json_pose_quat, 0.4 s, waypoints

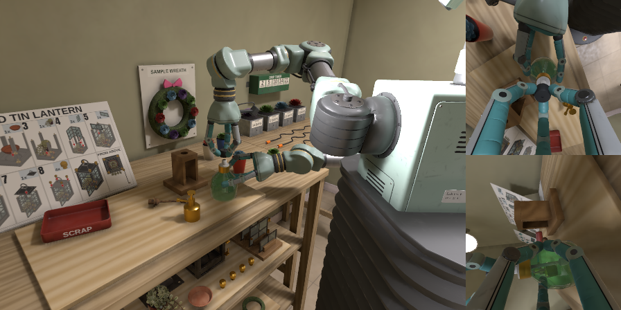R 321 438 76, -1 98 -21, -50 -19 -85, 49, tips 0 -8 147, 9 3 147, -69 39 148. L 284 446 162, 0 0 -100, -68 -74 1, 21, tips 0 18 146, 18 -10 146, -14 -8 147. Base. Camera -471 429 450, 93 -1 -37, 0 -100 2
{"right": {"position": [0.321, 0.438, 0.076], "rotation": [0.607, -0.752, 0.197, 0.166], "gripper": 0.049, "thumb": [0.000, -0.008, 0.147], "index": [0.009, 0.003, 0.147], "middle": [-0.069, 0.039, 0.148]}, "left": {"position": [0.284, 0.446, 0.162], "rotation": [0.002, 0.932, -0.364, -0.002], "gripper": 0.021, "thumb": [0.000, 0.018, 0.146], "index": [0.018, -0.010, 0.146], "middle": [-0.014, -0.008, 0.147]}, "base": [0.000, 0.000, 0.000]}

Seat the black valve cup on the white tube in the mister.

{"right": {"gripper": 0.034, "index": [-0.004, 0.008, 0.142], "middle": [-0.052, 0.030, 0.153]}, "left": {"position": [0.285, 0.445, 0.159], "rotation": [0.002, 0.931, -0.364, 0.000], "gripper": 0.006, "thumb": [0.000, 0.008, 0.142], "index": [0.005, -0.003, 0.140], "middle": [-0.002, 0.000, 0.140]}}
